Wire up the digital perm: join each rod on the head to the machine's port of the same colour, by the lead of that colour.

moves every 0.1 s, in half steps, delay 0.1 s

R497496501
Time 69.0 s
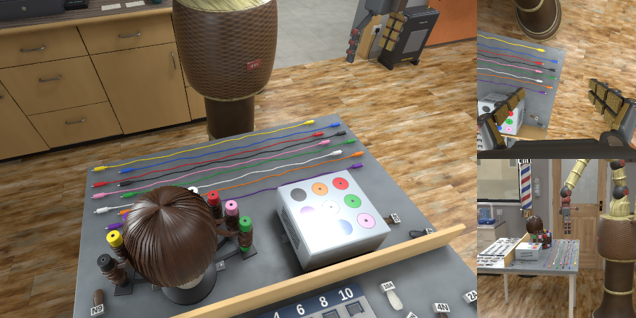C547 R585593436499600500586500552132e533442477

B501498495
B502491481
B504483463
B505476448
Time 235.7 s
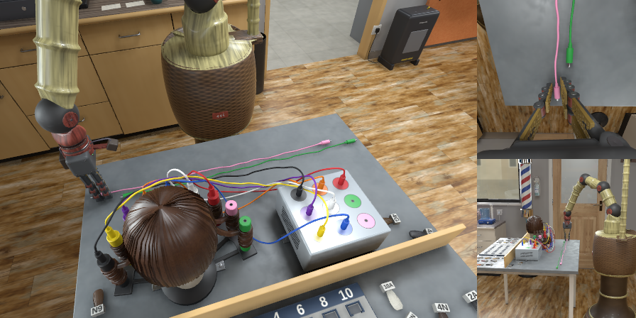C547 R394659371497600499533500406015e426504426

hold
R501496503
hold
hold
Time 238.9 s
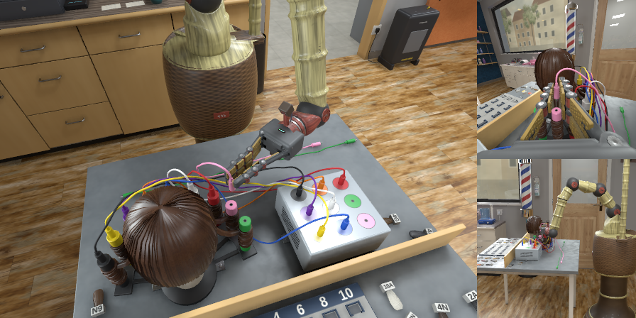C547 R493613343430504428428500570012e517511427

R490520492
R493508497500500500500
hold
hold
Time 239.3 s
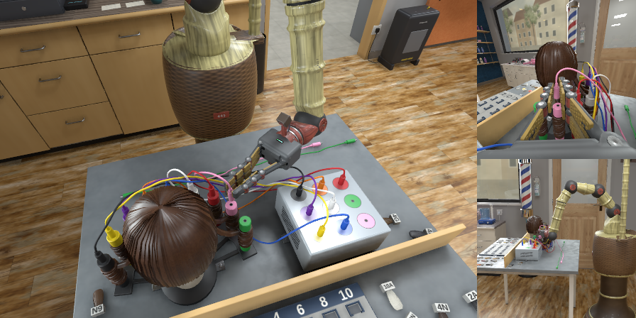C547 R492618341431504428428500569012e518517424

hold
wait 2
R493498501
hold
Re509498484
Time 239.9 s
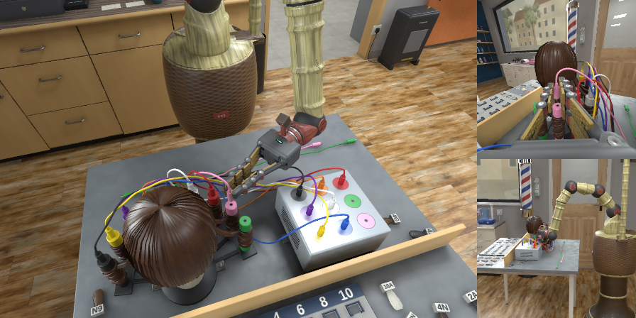C547 R492618341431504428428500569012e518517424

R497496501
hold
hold
R497500501
R497506501502500501500
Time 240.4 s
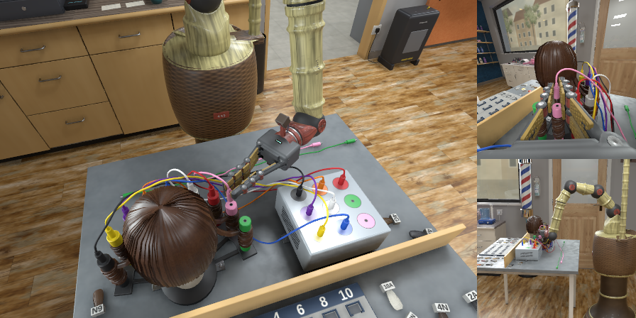C547 R492618341431504428428500569012e518516423

R497512501
R497514501
R497516501
R497516501
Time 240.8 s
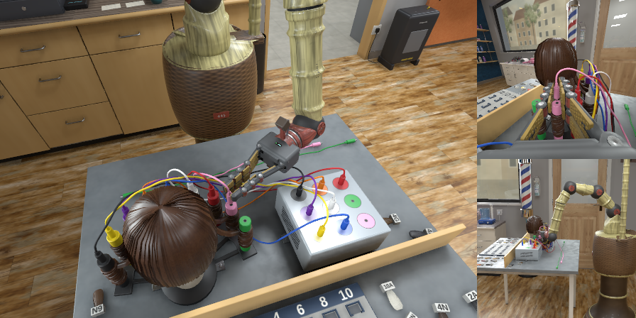C547 R492621341431504428428499569012e519519422

R497516503
R496522500502498501500
R497520501
R497520501
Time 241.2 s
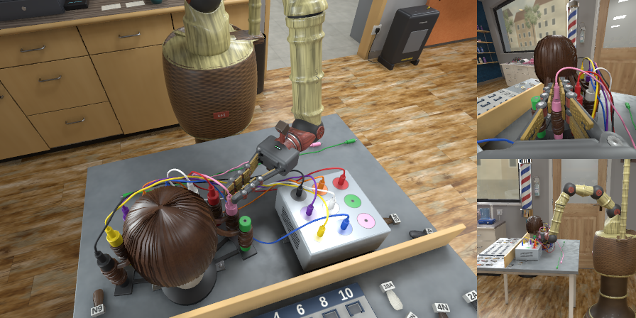C547 R492623341431503428428499569012e519522421

R496516500
hold
hold
R496506500
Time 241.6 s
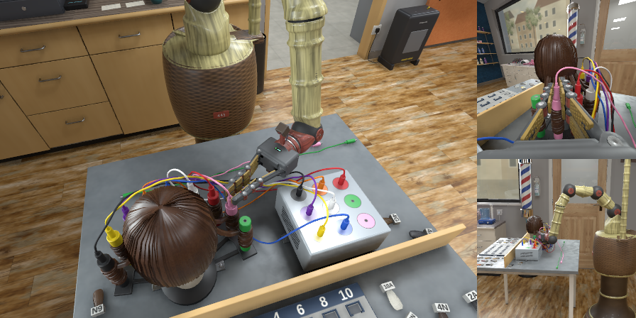C547 R492624341431502428428499569012e520524420

R497498501
R497496501
hold
Re503496493
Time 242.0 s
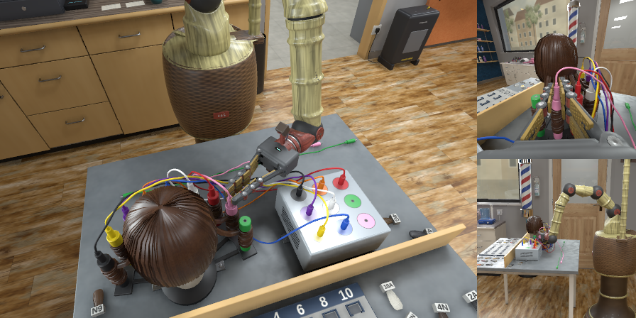C547 R492624341431503428428498569012e520522421

R497496501501500498500
hold
hold
R497496501501500498510
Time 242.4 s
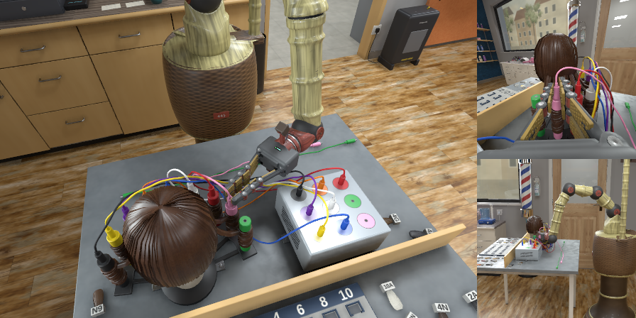C547 R492624341431504428428498569012e520521421

hold
hold
hold
hold
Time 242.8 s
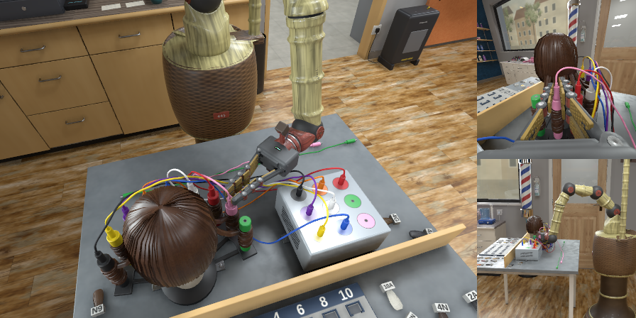C547 R492624341431505428428498569012e520521421

hold
hold
hold
R501496507
R507494514
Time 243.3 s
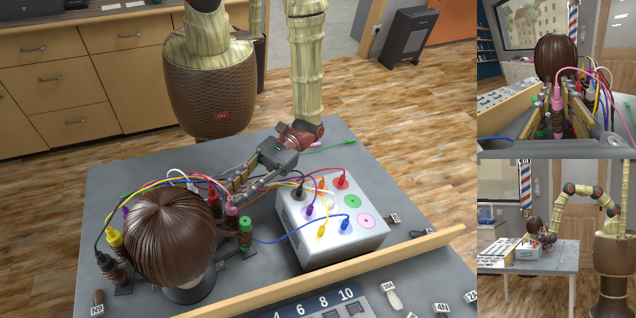C547 R492624341431505428428498569022e520521421

R515484521
R523466529
R533442541500502500500
R541422553503504497500
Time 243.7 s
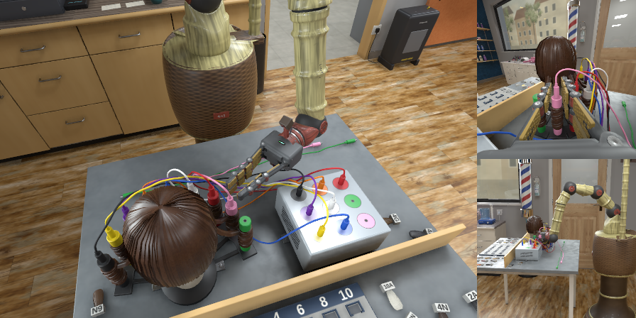C547 R495621344431505428428498569022e522518424

R553424567512512492500
R567444584525524486500
R579474597538534475500
R586500602551542460500
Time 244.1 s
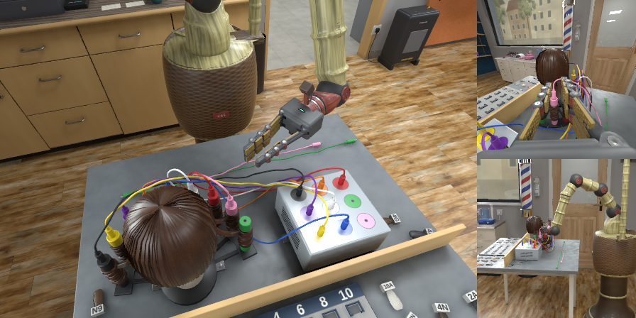C547 R506607358426514435433495575022e525503438

R585518604559544446500
R583532603560542432500
R579542602552538420500
R576550600543534412500
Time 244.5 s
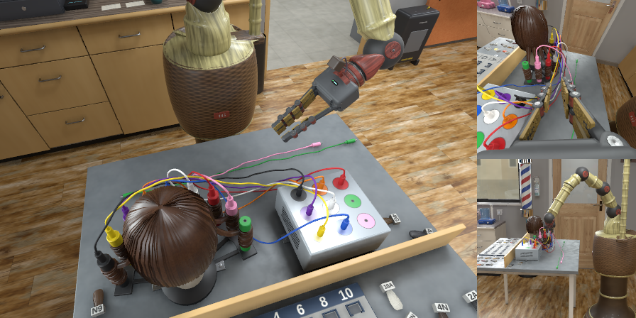C547 R525610379425559471454484587022e524490448

R574558599531530409500
R572566599519526412500
R567568590509524426500
R559566578502518442500
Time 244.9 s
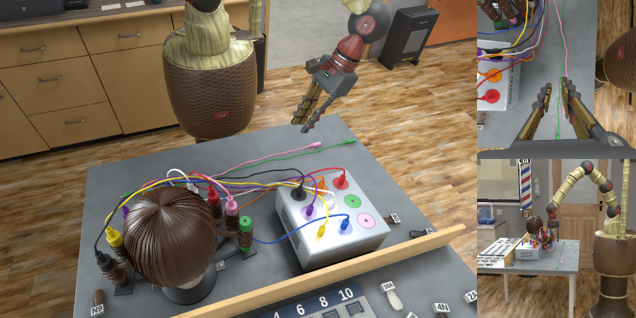C547 R540623400471596500464490593022e511479454

R548560563499512461500
R535554547498508478500
R522542531500504489500
R513532521
